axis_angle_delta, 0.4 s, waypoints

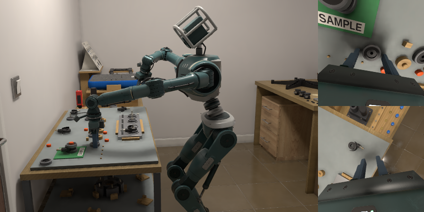R 365 -317 174, 26 -32 -91, -76 -64 0, 30. L 612 333 30, 0 0 -100, 0 -100 0, 66. Base. Camera 448 1873 585, -9 -97 -24, -99 10 -2

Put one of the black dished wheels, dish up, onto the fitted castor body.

right position: 0.0 0.0 0.0
left position: 0.0 0.0 0.0; gripper: 1.6
